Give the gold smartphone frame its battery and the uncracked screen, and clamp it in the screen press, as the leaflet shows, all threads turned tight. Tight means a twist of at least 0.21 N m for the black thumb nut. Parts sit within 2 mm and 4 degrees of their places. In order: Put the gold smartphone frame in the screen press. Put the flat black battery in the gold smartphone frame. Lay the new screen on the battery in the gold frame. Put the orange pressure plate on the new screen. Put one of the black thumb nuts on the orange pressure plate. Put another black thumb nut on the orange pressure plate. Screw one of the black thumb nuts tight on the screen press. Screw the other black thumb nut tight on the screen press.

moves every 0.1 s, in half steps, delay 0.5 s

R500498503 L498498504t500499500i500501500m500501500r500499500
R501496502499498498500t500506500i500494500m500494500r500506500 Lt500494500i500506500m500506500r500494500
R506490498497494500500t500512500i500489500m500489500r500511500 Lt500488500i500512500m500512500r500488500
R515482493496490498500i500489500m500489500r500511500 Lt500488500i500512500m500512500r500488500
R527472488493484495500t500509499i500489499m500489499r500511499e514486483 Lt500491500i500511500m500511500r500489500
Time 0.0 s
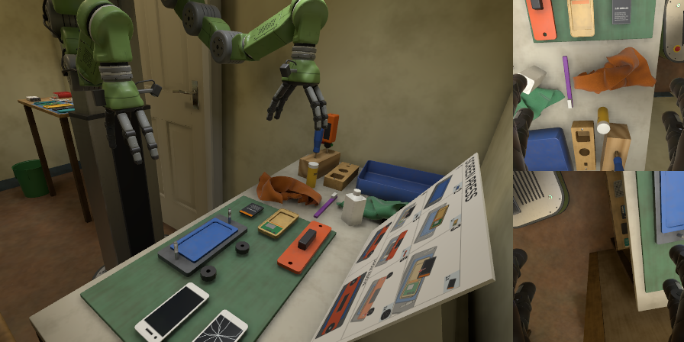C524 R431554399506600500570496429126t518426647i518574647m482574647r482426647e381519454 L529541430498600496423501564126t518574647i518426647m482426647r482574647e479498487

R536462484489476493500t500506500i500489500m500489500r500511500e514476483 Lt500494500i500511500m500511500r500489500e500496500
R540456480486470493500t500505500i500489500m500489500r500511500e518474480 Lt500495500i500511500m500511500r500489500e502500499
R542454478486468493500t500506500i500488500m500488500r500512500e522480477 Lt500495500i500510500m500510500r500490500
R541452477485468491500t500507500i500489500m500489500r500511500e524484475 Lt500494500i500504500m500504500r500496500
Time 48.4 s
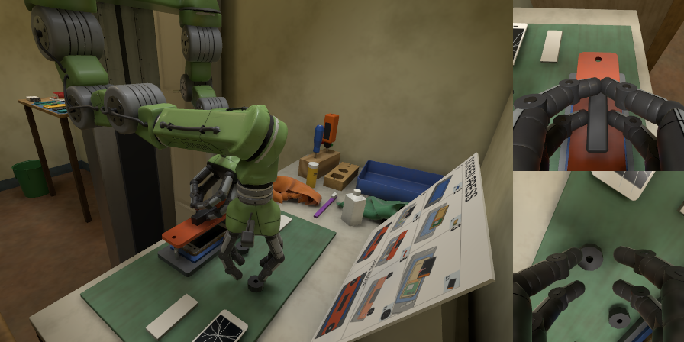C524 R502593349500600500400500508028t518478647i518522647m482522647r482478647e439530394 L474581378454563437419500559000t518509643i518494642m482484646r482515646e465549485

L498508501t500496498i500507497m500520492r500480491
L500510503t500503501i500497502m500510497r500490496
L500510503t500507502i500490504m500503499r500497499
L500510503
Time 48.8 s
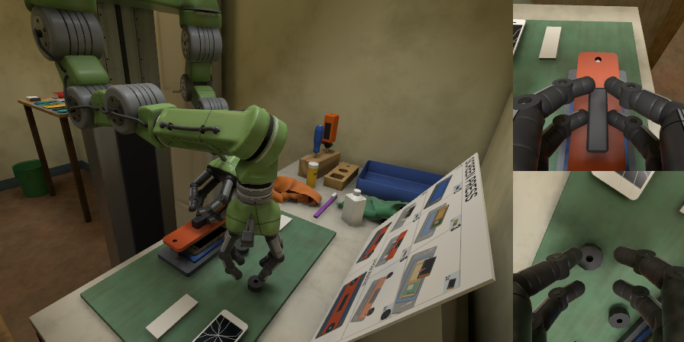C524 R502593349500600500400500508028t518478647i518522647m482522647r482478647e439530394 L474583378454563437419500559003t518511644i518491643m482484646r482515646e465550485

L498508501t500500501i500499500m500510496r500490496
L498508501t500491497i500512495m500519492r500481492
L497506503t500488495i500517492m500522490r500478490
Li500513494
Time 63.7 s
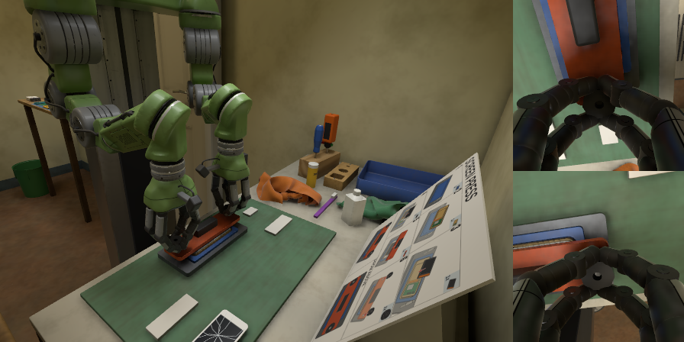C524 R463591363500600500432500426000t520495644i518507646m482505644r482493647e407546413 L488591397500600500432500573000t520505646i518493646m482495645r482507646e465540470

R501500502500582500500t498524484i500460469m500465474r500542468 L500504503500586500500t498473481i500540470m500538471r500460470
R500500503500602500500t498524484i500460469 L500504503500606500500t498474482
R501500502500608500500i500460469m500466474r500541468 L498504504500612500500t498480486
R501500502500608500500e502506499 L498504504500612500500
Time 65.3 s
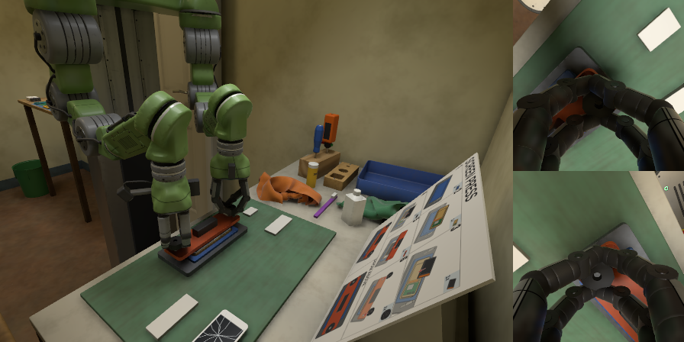C524 R463591363500600500484500599000t521499643i518506646m482502643r482495646e408551412 L488591397500600500600500497000t521497641i518491647m482497644r482507645e465550468

R498500504502606499500i500459469e500500500 L501504504500606500500
R498500504500606500500m500467475 L501504504499582498500e500500503
R499500506500604500500e500500500 L503504503500554500500t497481487
R499500506500604500500e498496501 L503504503500534500500t497490493i500532479m500525482r500471481
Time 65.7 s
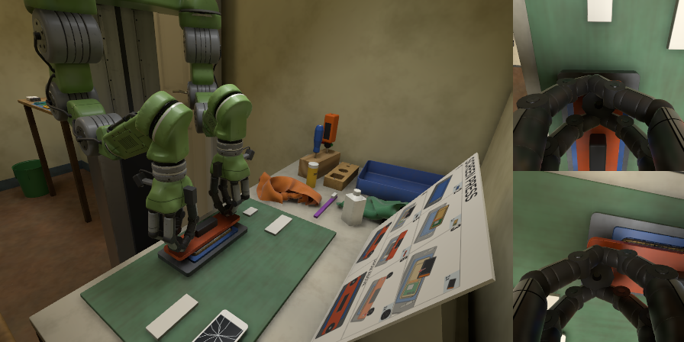C524 R463591363500600499550501587000t521499643i518506646m482502643r482495646e408551412 L488591397500600500574500433000t521497641i518491647m482497644r482507645e465550468

R499500506502606499500e500496500 L503504503500520500500t498508502i500508494m500502497r500494496
R499500506500606500500 L503502503498500501500t498522505i500490499m500484502r500512501
R499500506500600500500t497522485i500458468e500502500 L503500503498478501500t498523505i500488500m500481502r500516501e503504500
R501500507500578500500 L501498502500442500500t498524506i500484502m500480503r500517502
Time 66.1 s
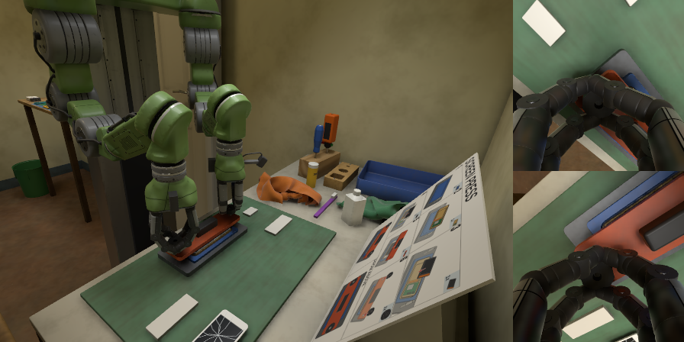C524 R463591363500600499598500518000t521499643i518506646m482502643r482495646e408551412 L488591397500600500512500401000t521497641i518491647m482497644r482507645e465550468

R501500507500552500500t497521486i500459469m500468475r500540469 L501498502500410500500t498516503i500487502m500481503r500515502
R501500507500532500500t497512492i500470480m500478485r500530480e500500500 L500498503500396500500t499504501i500495501m500494501r500504501e500490503
R501500507500520500500t498494501i500494495m500500498r500505495 L500498503500394500500t499498500i500500501m500501500r500499500
R501498507500500500500t498480504i500513500m500517503r500486500 L500498503500394500500i500502500m500505500r500496500
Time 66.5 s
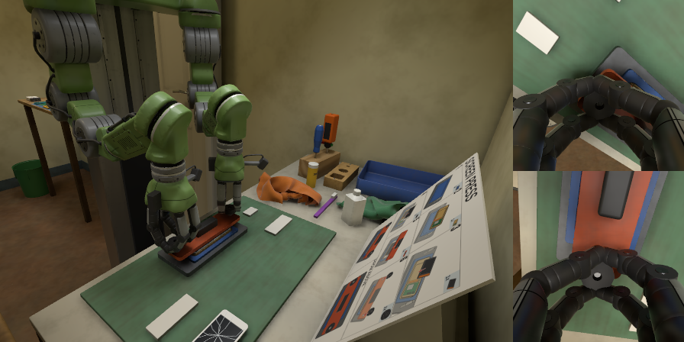C524 R463591362500600500588500452000t521500643i518506646m482502643r482495646e408551412 L488591398500600500508500400000t521506643i518491644m482493644r482509644e465550468

R499496506502476499500t497477504i500516500m500520503r500483500 L500498503500394500500
R499496506502438499500t497476504i500517501m500522503r500482501 L500498503499394498500m500502500
R501496504500406500500i500515502m500521504r500486502 L500498503499394498500
R501500504498390501500t499498501i500504501m500508502r500497501 L500500503500396500500
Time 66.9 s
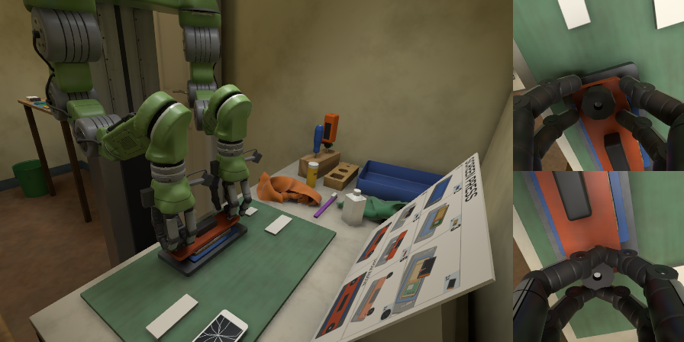C524 R463591362500600500564500423000t521500642i518507646m482503643r482494646e408551412 L488591397500600500573500432032t518524647i518476647m482474647r482524647e465548468

R501498502500388500500t500504500i500499500m500499500r500502500 L500498503500394500500
R498498501500388500500i500496500m500495500e502496499 L498498501500394500500
R498498501500390500500 L498498501498394501500e502498499
R498498501500390500500m500497500r500501500e503504497 L500500503500394500500
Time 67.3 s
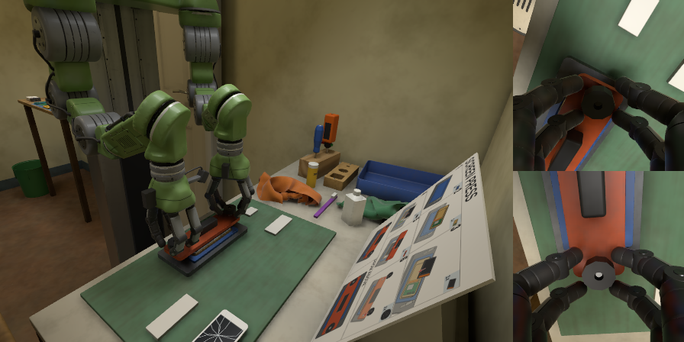C524 R463591363500600500589500454033t518474647i518523646m482524646r482476646e408549412 L488591398501600500600499503028t518522647i518478647m482478647r482522647e465544470

R500498503500390500500e503508497 L500500503500394500500e502500499
R501498502499388498500e502508499 L500500503500396500500e502502499
R498500501500388500500e500504500 L500498503500394500500e502502499
R498498501500390500500 L500498503500394500500e502504499
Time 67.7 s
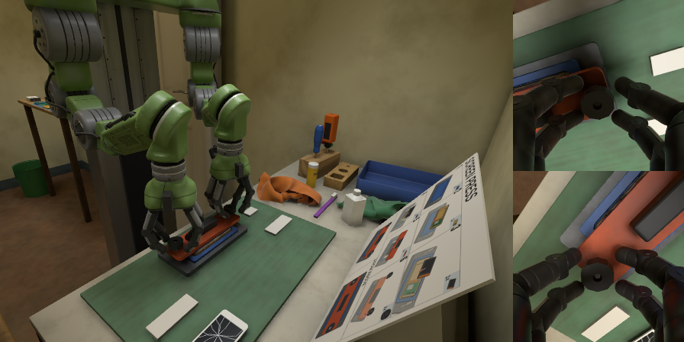C524 R463591363500600500597500525029t518478647i518523646m482523647r482478646e407547413 L488591397500600500575499566028t518522647i518478647m482478647r482521647e464540470

R498498501500390500500e502496499 L498498501500394500500
R500500503500390500500 L498498501499394498500e500502500
R500500503499388498500e500500500 L498500501499394498500e500510500
R500498503499388498500e500500500 L500500503500394500500e500510500
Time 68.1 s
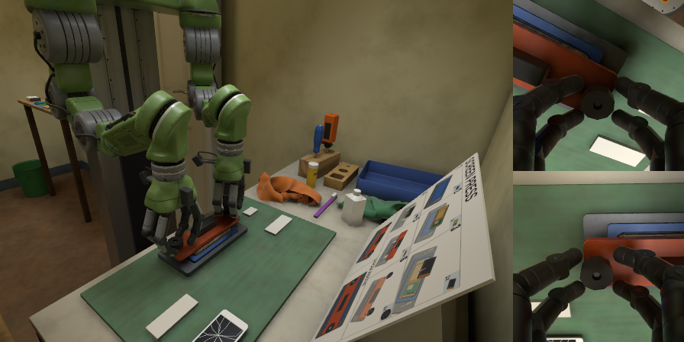C524 R463591363500600500548500588027t518478647i518521646m482522647r482478646e407548413 L488591398500600501508499600028t518522647i518478647m482478647r482521647e465540470

R498498501500390500500e503504497 L500498503498394501500
R498498501500390500500e503504497 L500498503500394500500e501490502
R500498503499390498500 L498500501500400500500t500496500i500503500m500504500r500497500e502500499
R500498503500388500500e502500499 L498498501500426500500t500494500i500509500m500506500r500495500
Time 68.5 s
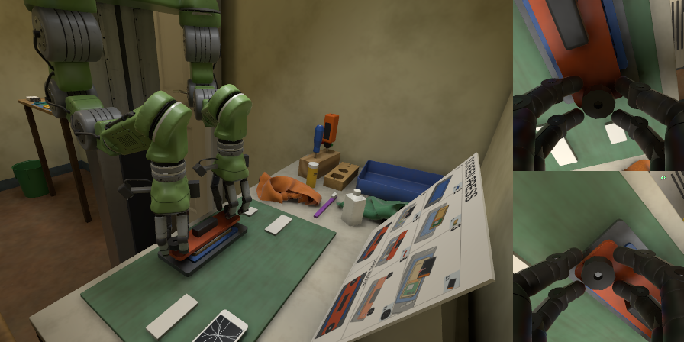C524 R463591363500600500460500592027t518478647i518521646m482522647r482478646e407547413 L488591397500600500428500570028t518522647i518478647m482478647r482521647e465541470

R500498503500388500500 L498498501500456500500t500494500i500505500r500495500
R498498501499390498500e500502500 L500500503500480500500t500494500i500506500m500506500r500494500
R498498501499396498500t500503500i500497500m500496500r500502500e500502500 Lt500495500i500505500m500506500r500494500
R498500501500424500500t500508500i500492500m500494500r500508500 Lt500496498i500505498m500505498r500495498
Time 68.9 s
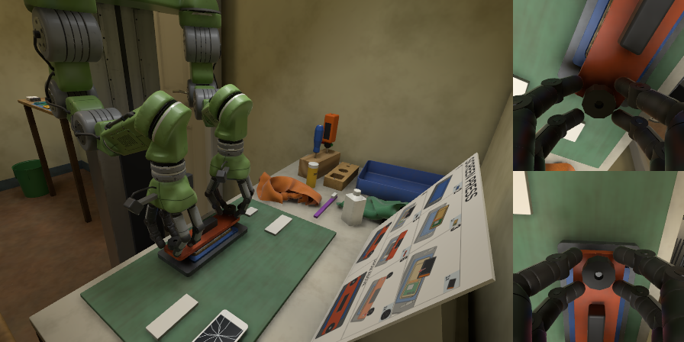C524 R463591363500600500406500534027t518478647i518521646m482522647r482478646e407547413 L488591398500600501400500500027t518521647i518478647m482479647r482521647e465541470

R500498503500454500500t500505500i500495500r500510500e503506497 Lt500488494i500518492m500517492r500483492e502498499
R500500503500480500500t500505500i500495500m500494500r500505500 Lt500498500i500502500m500501500r500498500
Rt500504500i500495500m500494500r500505500 Lt500496499i500505499m500505499r500496499
Rt500508497i500488496m500488495r500510496 Lt500488495i500515493m500515493r500486494
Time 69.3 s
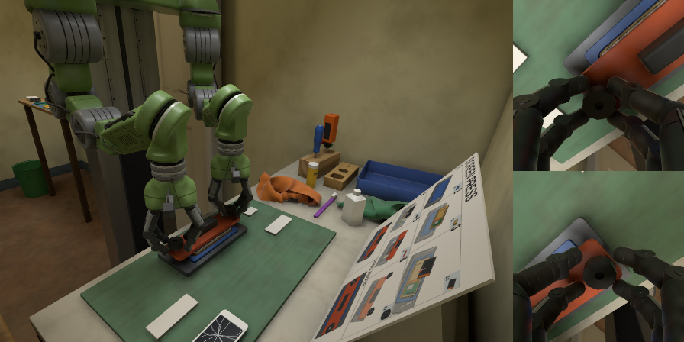C524 R463591363500600500407500464027t518478647i518521646m482522647r482478646e407547413 L488591397500600500402500479014t518514647i518485647m482485647r482516647e465540470

Rt500502500i500498500m500497499r500502500 Lt500485493i500519490m500520490r500481491
R500498503500508500500t500503499i500495498m500493497r500505498 L500498503500508500500t500490495i500513494m500513494r500487494
R500498503500546500500t500509496i500487494m500485494r500512495 L500498503499544498500t500492497i500510496m500510496r500491496
R500500503500586500500t500516492i500477488m500476488r500522489 L500500503499582498500t499494498i500509497m500508497r500492497
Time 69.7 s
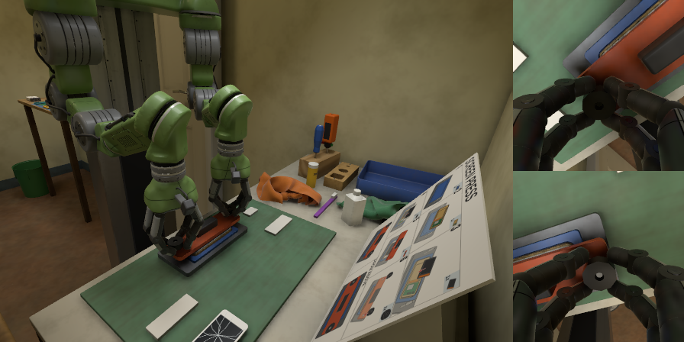C524 R463591363500600500421500438013t518486647i518515647m482514647r482486647e407548413 L488591397500600500402500480007t518512647i518489646m482489646r482511646e465540470

R500498503500606500500i500478489r500520490 L500500503500602500500t499493497i500510496
R500498503498610501500t500513494i500481491m500480490r500517491e502502499 L500500503501606502500i500511495m500509496r500490496
R500498503498612501500i500483492m500482491r500516492 L500500503500606500500
R500498503500612500500t499511495e502498499 L498500504500606500500t500494497i500510495m500508496r500491496
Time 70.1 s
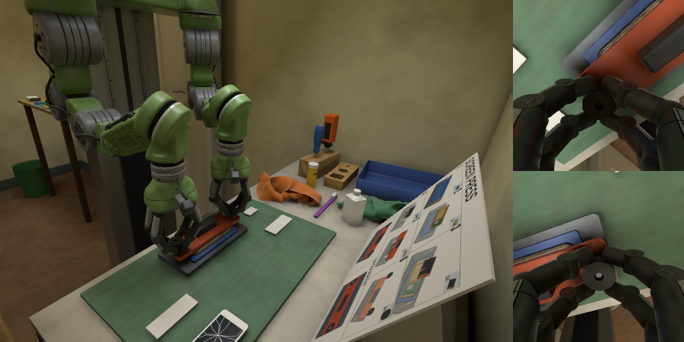C524 R463591363500600501414500449006t518489646i518511646m482511646r482490645e408549412 L488591397500600500400500493004t519510646i518490645m482492645r482510645e465541470

R500498503500610500500i500484492r500515492 L498500504500606500500i500509496m500507497r500492497
R500498503500610500500t499510496i500484493m500484492r500514493e502494499 L500500503500606500500t499495498r500493497
R500498503500612500500i500485493m500484493r500513494 L500500503500606500500t499494497i500512495m500510496r500492496
R500498503500612500500t500510496i500486493m500485493e500494500 L498500504500606500500t499493497i500513495m500511496r500490496
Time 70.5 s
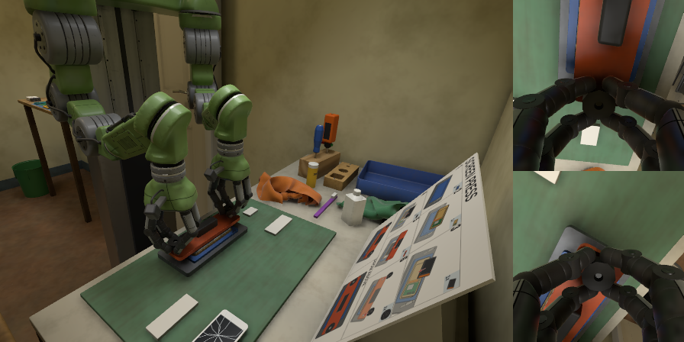C524 R463592363500600500401500516003t519490645i518509645m482509645r482492645e408551412 L488591397500600500417500556004t519510646i518490646m482491645r482510645e465543469

R500498503500612500500t500509496i500487494m500486494r500512494 L500500503500608500500m500511495
R500498503500612500500i500488495m500487494r500511495e500496500 L500500503500608500500t499492497i500514494m500512495r500489496
R500498503500610500500t499508496i500489495m500488494r500510495 L498500504500606500500e500502497
R500498503500610500500t499507497m500489495e502498499 L498500504500606500500t499493497i501513494r501490496
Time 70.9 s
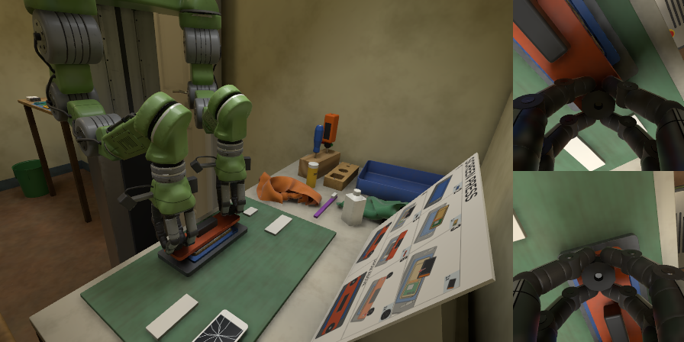C524 R463592363500600500444500583004t519490645i518509645m482509645r482492645e408551412 L488591397500600500480500598005t519510646i518489646m482491645r482509645e465547469

R500498503500612500500i500490496r500510496 L499500506502606499500i501511495m501510496r501491496e500496500
R500498503500612500500t499508496i500489495r500511495e502498499 L499500506502606499500t500495498i501509496m501508497r501493497
R500498503500612500500t500509496i500488495m500487494r500512495 L501500504500606500500i501508497m501507497r501494498e500496500
R500498503500610500500e500498500 L501500504500606500500t500496498i501507497m501507497r501494498
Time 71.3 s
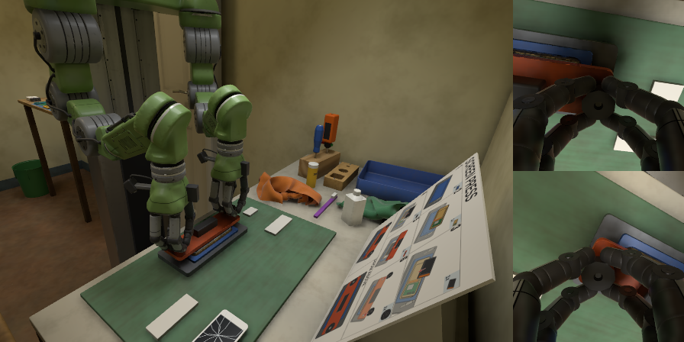C524 R463592363500600500532500595004t519490646i518509645m482509646r482491645e408551412 L488591397500600500563500577004t519510646i518490646m482491645r482509645e465551468

R500498503500610500500t500510496i500487494m500486494r500513494 L501500504500606500500m501506498r501495498e498498501
R500498503500612500500e500498500 L501500504500606500500m501506498r501495498
R500498503500612500500e500498500 L501500504500606500500i501508497m501506498r501495498e500500500
R501498504500606500500t499509496m500487494e498496501 L501500504500606500500t499495498i501509497m501508497r501492497
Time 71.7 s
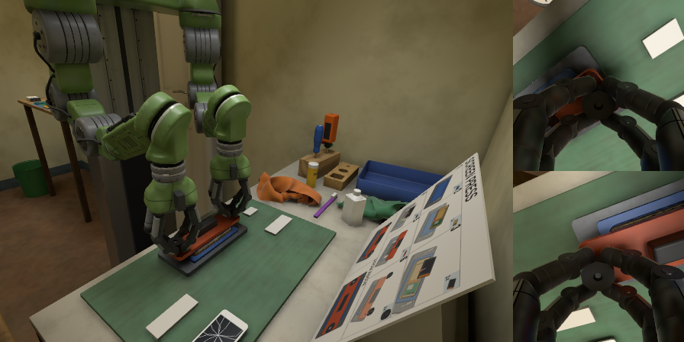C524 R463592363500600500591500541004t519489645i518510645m482509646r482491645e408551412 L488591397500600500600500510004t519510646i518490646m482491645r482510645e465550468

R501498504500580500500t499508497i500488495m500488495r500511495 L501500504500606500500t499494498i501510496m501509496r501491496e500500500
R501498504500554500500t499506497i500492496m500491496r500508496 L501500504500602500500i501510496m501508496r501491496
R501498504500534500500t500502499i500497499m500497499r500503499 L501500504499578498500i501510496m501508497r501491497e502500499
R501498504500520500500t501500500i500501500m500501500r500499500 L501500504499552498500t499496498i501507497m501505498r501494498
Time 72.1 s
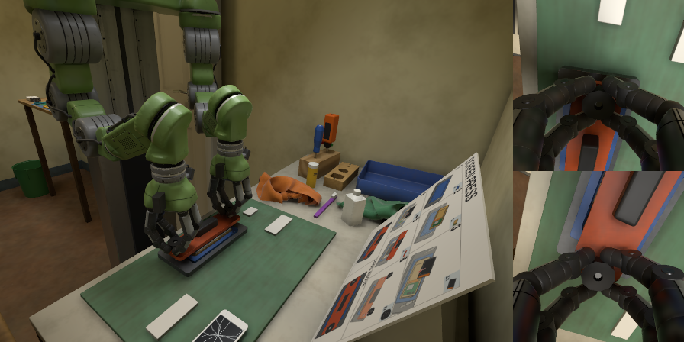C524 R463592363500600500596500471004t519490645i518509645m482509646r482491645e408551412 L488592397500600500583500445005t519510646i518490646m482491646r482510646e465551468

R501496504500498500500t500499500i500501500r500499500 L501500504500532500500t500499499i500502499m500502499r500498499
R500496503499476498500t500498500i500502500m500501500r500498500 L500500503500520500500t500501500i500499500m500499500r500501500e502496499
R500498503499438498500t500497500i500502500m500502500r500498500 L500498503500500500500t500501500i500499500m500499500r500501500
R501498504500406500500t500494500i500505500m500507500r500494500 L500498503500476500500t500502500i500498500m500498500r500502500
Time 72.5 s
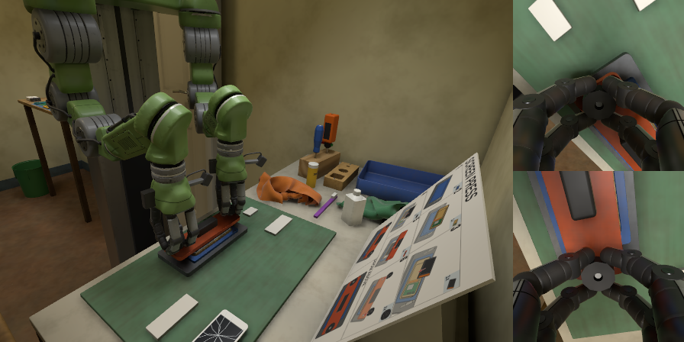C524 R463592363500600500566500425005t519489646i518510645m482510646r482491645e408551412 L488592397500600500519500402004t519510646i518490646m482491645r482510645e465551468

R501498504500392500500t500492500i500509500m500511500r500491500 L501498502500442500500t500502500i500498500m500497500r500502500
R500498503500390500500m500512500r500490500 L501498502500410500500t500506500i500493500m500493500r500507500
R498498501500388500500t499496501m500508501r500494501e500494500 L500498503499396498500t500509500i500489501m500489501r500511501e501490502
R500498503500388500500i500502501m500502501r500498501 L500498503499394498500t500507500i500488501m500488501r500512501
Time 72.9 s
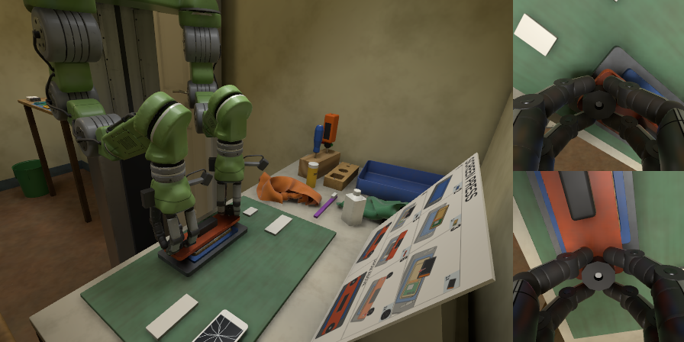C524 R463591363500600500579500438010t519487646i518513646m482512646r482487646e408550412 L488591398500600500504500400007t519512646i518489646m482490645r482512646e465550468

R501498502500388500500e503504497 L500500503500394500500i500494501m500494501r500507501
R498498501500390500500m500498500 L500498503500394500500i500499500r500501500
R498498501499390498500e503504497 L498498501500394500500m500501500
R500498503499388498500 L498498501498394501500
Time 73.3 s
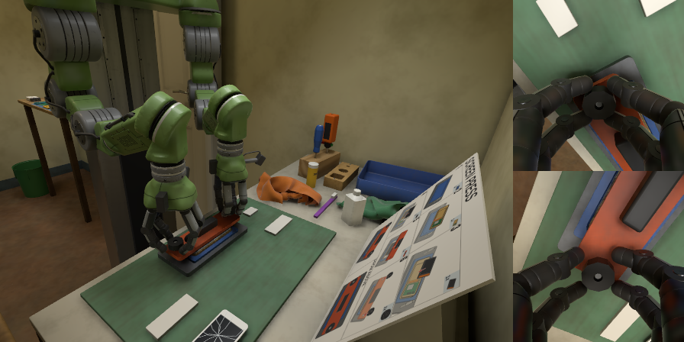C524 R463591363500600500599500514026t519479646i518521646m482523646r482478646e407547413 L488591398500600500558500418019t519518646i518483646m482484646r482517646e465548469

R500498503497388500500e502498499 L500498503500394500500r500499500e503490500
R500500503498390501500e503502497 L500500503500394500500
R498498501500390500500 L498500501500394500500
R500498500500390500500e502498499 L498498501500394500500e500488500
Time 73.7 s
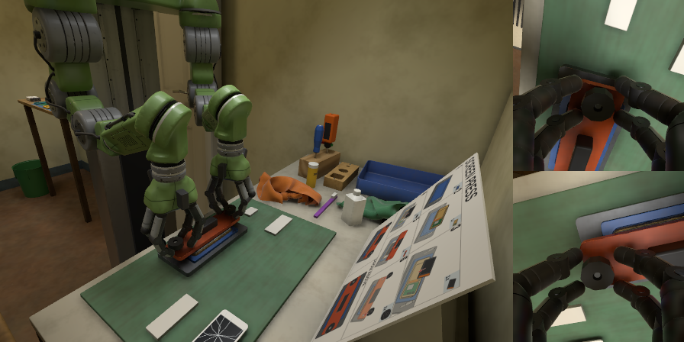C524 R463591363500600501566500575027t518479647i518522647m482522647r482478647e407547413 L488592398500600500596500473028t519522646i518477647m482477647r482523647e465545469

R498500501500390500500e502504499 L498498501500394500500e502498499
R500498503500390500500e502506499 L500498503500396500500e502500499
R500496503500388500500e502500499 L500498503500394500500e502500499
R500498503500388500500e500500500 L500500503500394500500e502502499
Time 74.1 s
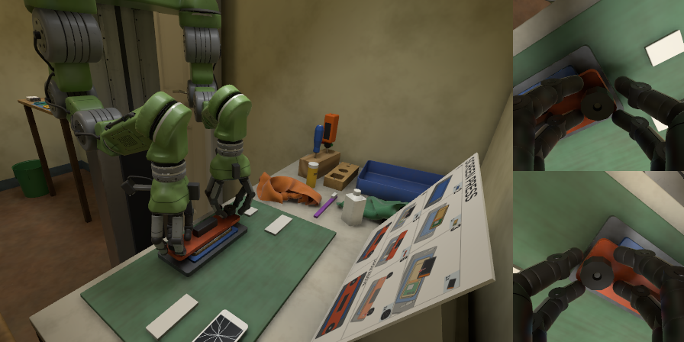C524 R463591363500600500490500600027t518479647i518522647m482522647r482478647e407548413 L488591398500600500587500549028t519522646i518478646m482478647r482522646e465542470

R498498501499388498500e500500500 L500500503500394500500e502500499
R498500501499390498500e500504500 L500500503500394500500e500496500
R498500501500390500500e502502499 L498498501499394498500e500500500
R500498503500394500500t500503500i500496500m500497500r500503500 L498498501499394498500e500504500
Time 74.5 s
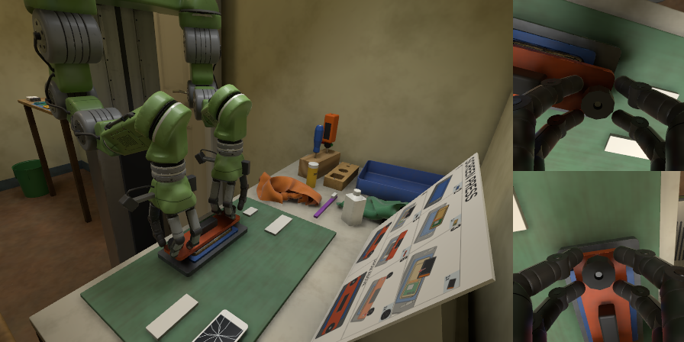C524 R463591363500600500421500561027t518479647i518522647m482522647r482478647e407548413 L488591398500600500528500596028t519522646i518478646m482478647r482522646e464540470

R500498503500422500500t500506500i500494500m500494500r500509500e500496500 L500498503500394500500e502504499
R500498503500456500500r500505500 L500498503500394500500e502502499
R498500501500480500500t500506500i500494500m500494500r500505500 L500500503500394500500
R498498501t500505500i500494500m500494500r500505500 L500498500500400500500t500498500i500502500m500503500r500498500e500494500
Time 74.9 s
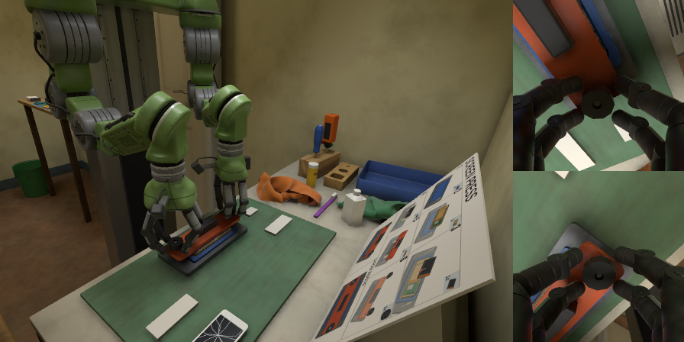C524 R463592363500600500401500484027t518479647i518522647m482522647r482478647e407548413 L488592398500600501452499588028t519522646i518478646m482478647r482522646e465540470

Rt500504499i500493498m500494498r500507498 L500500503500426500500t500492500i500508500m500509500r500492500
Rt500514494i500480491m500480491r500520491 L498498501499456498500t500497500i500504499m500504499r500496499
Rt500510495i500485493m500486493r500515493 L498498501499480498500t500488496i500519493m500519493r500481493
Rt500508497i500488495m500490496r500511496 Lt500498500i500503500m500503500r500497500
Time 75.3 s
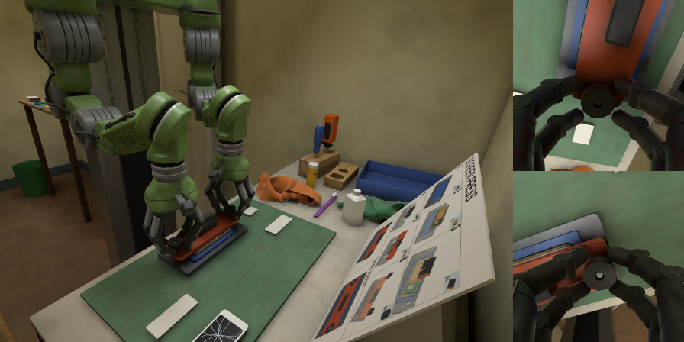C524 R463591363500600500421500438015t518485647i518516647m482516647r482484647e407547413 L488591398500600500402500519028t519522646i518478646m482478647r482522646e465540470

Rt500506498m500492498 L500498503t500497501i500501502m500502502r500499502
Lt499497499i500505499m500504499r500495499
Ri500490496m500493497r500509496 Lt499484492i500524488m500523488r500477488
Rt500504498i500492497m500494498r500507497 Lt500481489i500528483m500527483r500472483
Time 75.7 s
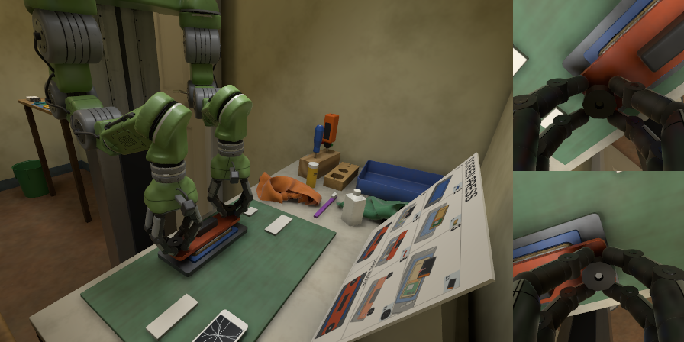C524 R463592363500600501421500438004t518490645i518511646m482509645r482490645e407547413 L488592397500600500402500481014t519516646i518485645m482486645r482514645e464539470

Rt500502499i500494498m500497498r500505498 Lt500483492i500525486m500523487r500477487
Rt499501499i500496498m500498499r500504498 L498498501t499483492i500526486m500523487r500476487
Rr500503499 Lt499484492i500526486m500523487r500476487
Lt499483491i500527485m500524486r500475486
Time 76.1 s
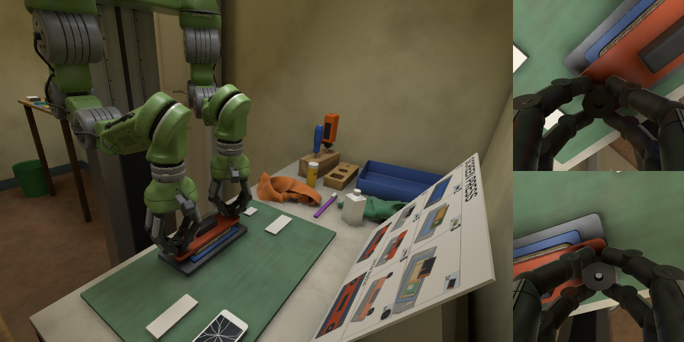C524 R463592363500600501421500438004t519490646i518511646m482510646r482490646e407547413 L488591398500600500402500481008t519512645i518488645m482492644r482509644e464539470

Rt500503499i500493498m500496499r500505498 Lt499483491i500528484m500525485r500474485
Rt500505499i500491497m500493498r500508497 Lt498482491i500529483m500526484r500473484
R500498503499524498500t500505498i500490496m500492497r500509496 L498498501500524500500t498483491m500525484r500474484
R500498503499568498500m500493497r500508497 L498498501500564500500t498485492i500526485m500522486r500476486
R500500503500602500500t500503498i500494497m500495498r500505498 L498500501500594500500t498488494i500523488m500518490r500480489
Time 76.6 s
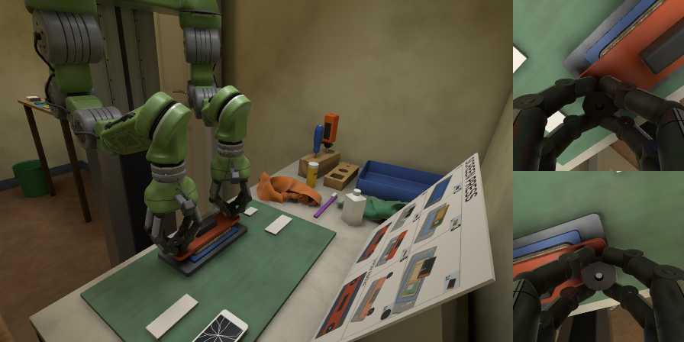C524 R463592363500600500421500438006t518490646i518512646m482511646r482490646e407547413 L488592398500600500402500481000t520507643i518491644m482495643r482506643e464540470

R500500503500612500500t500502499i500495498m500497499r500503499 L498500501500604500500t498491496i500519491m500514493r500484492
R500498503500612500500e505510496 L497500503501606502500t498493497i500516493m500511495r500487494
R500498503500612500500t499504499i500492497m500494498r500506498 L497500503501606502500t498494498i500514495m500509496r500489496
R500500503500612500500t499505498i500491496m500492497r500507497e503498497 L498500504500606500500t498497499i500511496m500506497r500492497
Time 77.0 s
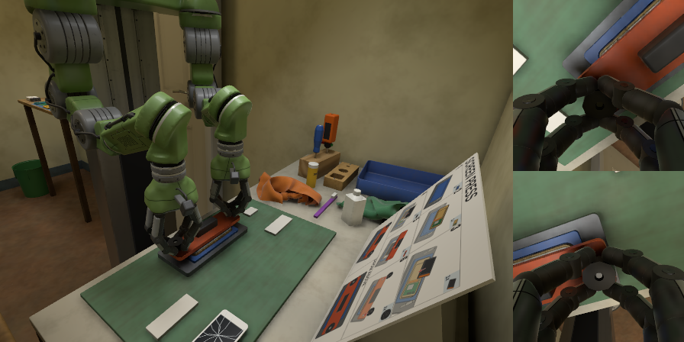C524 R463592363500600500417500444005t519490646i518511646m482511646r482490646e407547413 L488592398500600500401500487000t520505643i518492644m482497643r482506643e464540470

R500500503500612500500 L498500504500606500500t498498500i500508498m500503499r500495499
R500498503500614500500t500504498i500493497m500494497r500505498e502494499 L498502504500606500500t498500500i500506498m500501500r500497499
R500498503500614500500t500503499i501494498m501496498r501504498 L498502504501606502500t498501500i500504499m500499500r500499500
R500498503500612500500i501495498e502498499 L498502504502606499500t498501500i500503499m500499500
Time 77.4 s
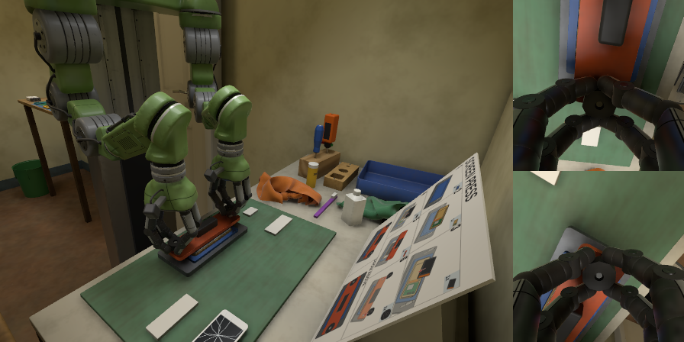C524 R463592363500600500402500518005t519490646i518511646m482511646r482490646e408551412 L488592397500600500417500556000t520506644i518491645m482496644r482506644e465543470

R500498503500612500500i501494498m501495499r501505498e502496499 L498502504502606499500t498501500i500502499m500498500r500501500e500512497
R500498503500614500500t500505498i501493497m501494498r501506498e502496499 L499502506500606500500t499501501i500502500m500498501r500501501e500502497
R500498503500614500500 L499504506501606502500t499502501i500501500m500497501
R500498503500612500500t499504498i501494498m501495498r501506498e502500499 L499502506500606500500r500502501
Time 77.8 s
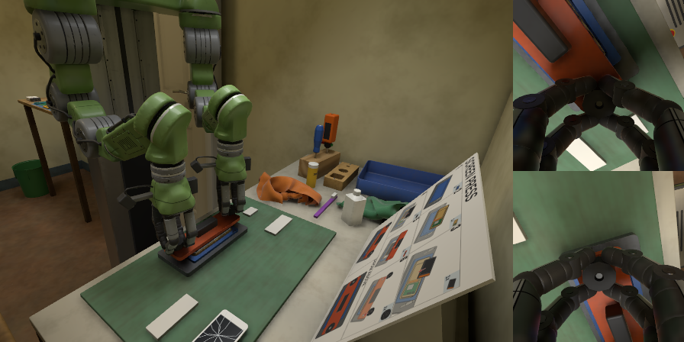C524 R463592363500600500456500590005t518490646i518511646m482511646r482491646e408552412 L488591397500600500490500600001t520507645i518490646m482494645r482507645e465547469

R500500503500612500500i501495498m501496498r501505498e502494499 L499504506500606500500e502510499
R500498503500614500500t499503499i501495498m501497499r501504498e500492500 L499504506502606499500i500501500m500497501
R500498503500612500500i501495498m501496499r501504498e502494499 L501504504502606499500e500506497
R500498503500612500500t500504498i501494498m501494498r501506498 L501504504500606500500
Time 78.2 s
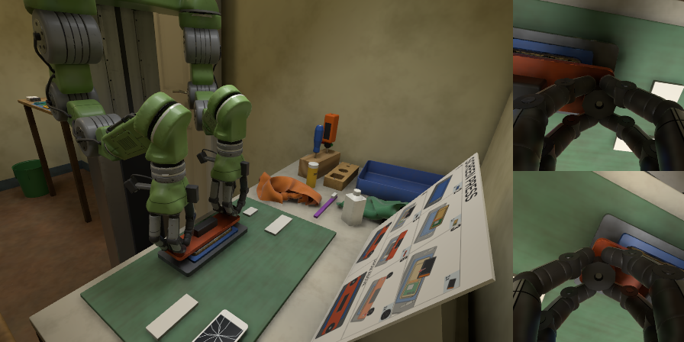C524 R463592363500600500536500593005t519490646i518511646m482510646r482490646e408552412 L488591397500600500563500578003t520508645i518489646m482493645r482508645e465549468

R503500503500614500500t500505498m501494498r501506498e503508497 L501502504500606500500e500502503
R501500502500614500500i501494498m501494498r501506498e502502499 L501502504500606500500e500500503
R500498503502614499500t500504498i501495498m501495498r501506498e500500500 L501504504500606500500t499503501e500500503
R500498503500596500500 L501504504500606500500
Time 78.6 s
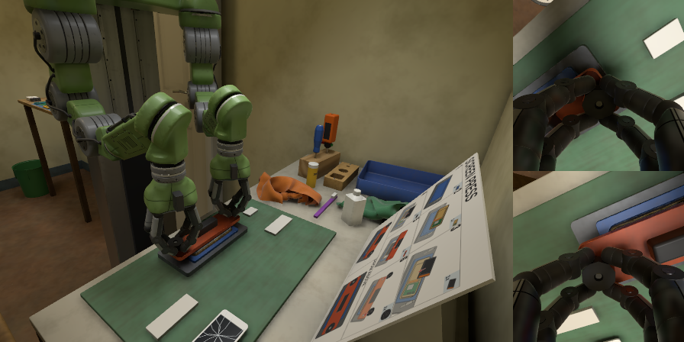C524 R463592363500600500589500546005t518490646i518511646m482511646r482490646e408551412 L488592397500600500598500520003t520508646i518489646m482493645r482508645e465551468

R501498502500566500500t500503499i501495498m501496499r501505498e500502500 L501502504500606500500e500502500
R501498502499542498500t500502499i500497499m500498499r500502499 L503502503500590500500
R500498503500528500500t500501500i500500501m500499500r500501500 L503504503499564498500
R500498503500510500500t500499500i500501500m500501500r500499500 L503502503499542498500t499503501i500499500m500496502r500503501
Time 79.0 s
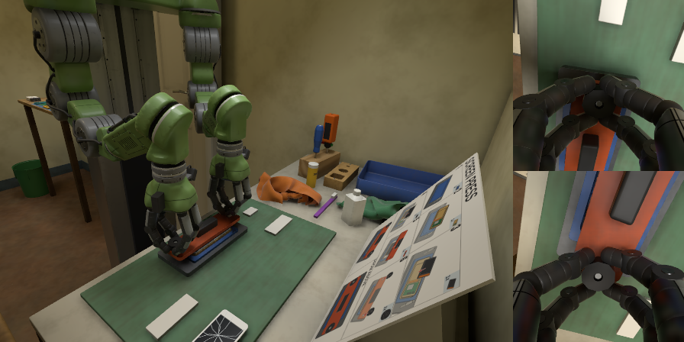C524 R463592363500600500590500456005t518490646i518510646m482510646r482490646e408551412 L488592397500600500578500438003t520508645i518489646m482493645r482508645e465551468

R501498502500488500500t500498500i500502500m500502500r500498500 L503502503500526500500t499507501i500495500m500491502r500507501
R501498502500458500500t500497500m500502500r500497500 L501502502500510500500t499511501i500491500m500487502r500512501
R500498503500422500500t500497500i500503500m500503500r500497500 L501500502500490500500t499512501i500490501m500486502r500513502
R500498503500398500500t500491500i500509500m500510500r500491500 L501500504500458500500t499509500i500490501m500487501r500512501
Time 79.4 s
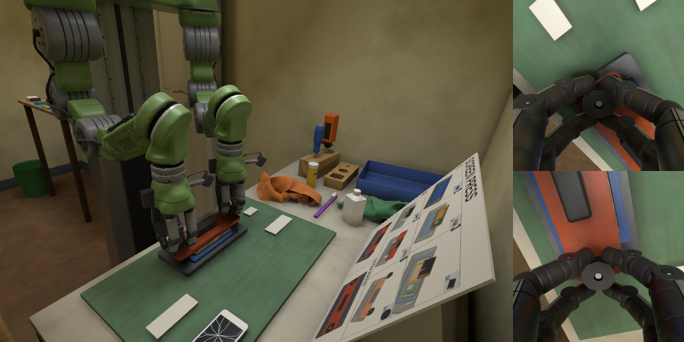C524 R463592363500600500561500420005t519489646i518511646m482511646r482490646e408552412 L488592397500600500520500402003t520509645i518489646m482493645r482508645e465552468

R500498503499390498500t500490500i500509499m500511500r500491499 L500498503500424500500t499504500i500495500r500506500
R500498503499390498500t500494500i500507500m500508500r500492500 L500498503500402500500i500498500m500498500r500502500
R500498503500390500500i500503500m500503500r500497500 L498498501500394500500
R500498503500390500500e502494499 L498498501500394500500e500490500
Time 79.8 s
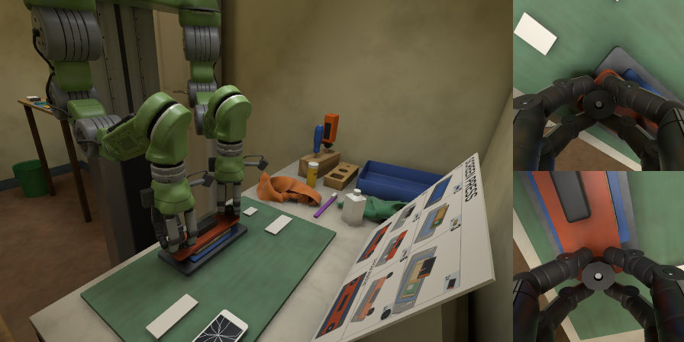C524 R463592363500600500569500427009t519487646i518513647m482512646r482487646e408552412 L488592397500600500504500400011t519514646i518487646m482489645r482512645e465552468

R498498501500390500500 L498498501500394500500r500499500
R498498501500390500500e502504499 L500498503500394500500
R500498503500390500500 L500498503500394500500
R500500503498390501500e502506499 L500500503500394500500
